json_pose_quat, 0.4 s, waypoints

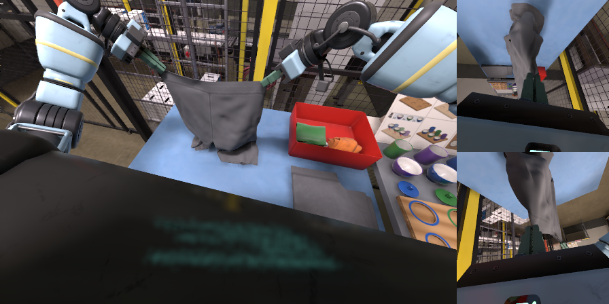R 555 17 370, 23 63 -74, -94 33 -1, 3. L 552 368 369, 22 -58 -78, 97 8 22, 3. Base. Head 14 54. Camera 100 18 620, 56 14 -81, 25 -97 0
{"right": {"position": [0.555, 0.017, 0.370], "rotation": [0.295, -0.540, 0.761, 0.205], "gripper": 0.003}, "left": {"position": [0.552, 0.368, 0.369], "rotation": [0.301, 0.665, 0.670, -0.137], "gripper": 0.003}, "base": [0.000, 0.000, 0.000], "head": [0.251, 0.951]}

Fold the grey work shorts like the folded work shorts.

{"right": {"position": [0.568, 0.015, 0.416], "rotation": [0.325, -0.515, 0.763, 0.216], "gripper": 0.005}, "left": {"position": [0.565, 0.369, 0.415], "rotation": [0.343, 0.656, 0.657, -0.137], "gripper": 0.006}}
